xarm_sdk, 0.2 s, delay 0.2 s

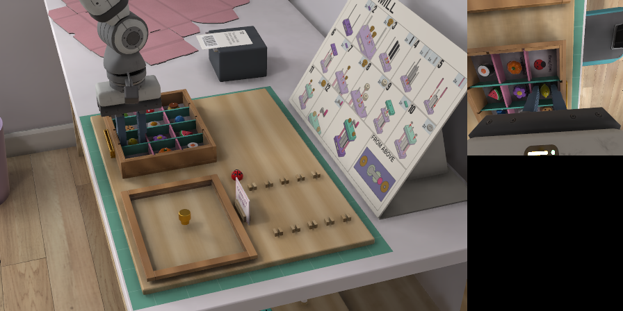R 479 111 34, -1 -1 -100, -100 3 1, 24. Base. Camera 281 -1076 795, 26 79 -56, 95 -32 -1
arm.set_servo_cartesian([479.0, 111.2, 34.2, 179.5, -0.3, -91.4])
arm.set_gripper_position(186)
base.move(0.0, 0.0, 0.0)

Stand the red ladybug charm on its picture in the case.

arm.set_servo_cartesian([479.2, 111.2, 46.5, 179.5, -0.3, -91.4])
arm.set_gripper_position(181)
base.move(-0.1, 0.0, 0.0)
